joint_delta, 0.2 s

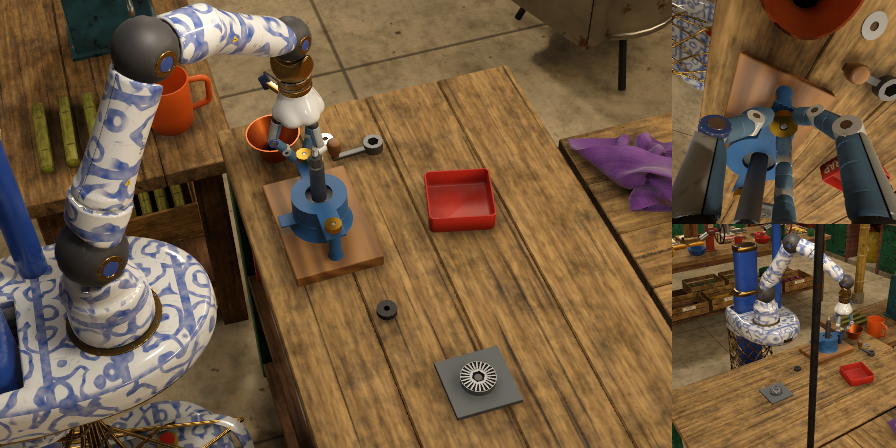R joints -25 23 7 103 -7 55 40, 448 220 909, 1 -5 -100, 100 -7 2, 23, tips 0 -20 146, 16 8 145, -18 10 146. Torso joints 465. Base. Camera 179 -1192 2295, 15 66 -74, 96 -28 -5

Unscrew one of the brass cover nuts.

R552504562498473506213485t500513494i484492491m517491491 B500500500
